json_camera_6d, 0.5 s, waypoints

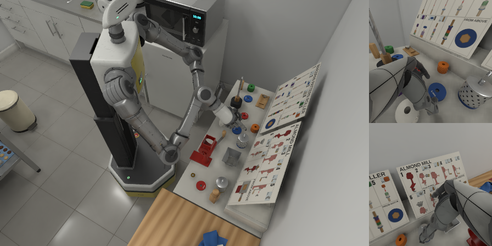R 269 -15 1228, 64 22 73, 36 76 -54, 71, tips 9 -10 133, 17 108 136, 6 47 80, -11 43 71. L 306 9 1496, 36 86 35, -81 48 -33, 37, tips 13 -14 127, 16 -87 129, 7 -47 80, -10 -43 71. Base. Camera 2064, -1 -58 -81
{"right": {"position": [0.269, -0.015, 1.228], "rotation": [0.677, -0.613, -0.407, 0.359, 0.758, -0.545], "gripper": 0.071, "thumb": [0.009, -0.010, 0.133], "index": [0.017, 0.108, 0.136], "middle": [0.006, 0.047, 0.080], "ring": [-0.011, 0.043, 0.071]}, "left": {"position": [0.306, 0.009, 1.496], "rotation": [0.454, 0.163, -0.876, -0.814, 0.476, -0.333], "gripper": 0.037, "thumb": [0.013, -0.014, 0.127], "index": [0.016, -0.087, 0.129], "middle": [0.007, -0.047, 0.080], "ring": [-0.010, -0.043, 0.071]}, "base": [0.000, 0.000, 0.000]}

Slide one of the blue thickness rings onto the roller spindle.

{"right": {"position": [0.269, -0.016, 1.228], "rotation": [0.676, -0.614, -0.407, 0.359, 0.758, -0.545], "gripper": 0.072, "thumb": [0.009, -0.010, 0.133], "index": [0.016, 0.112, 0.134], "middle": [0.006, 0.047, 0.080], "ring": [-0.011, 0.043, 0.071]}, "left": {"position": [0.321, 0.042, 1.510], "rotation": [0.449, 0.167, -0.878, -0.819, 0.471, -0.329], "gripper": 0.037, "thumb": [0.013, -0.014, 0.127], "index": [0.016, -0.087, 0.129], "middle": [0.007, -0.047, 0.080], "ring": [-0.010, -0.043, 0.071]}, "base": [0.000, 0.000, 0.000]}
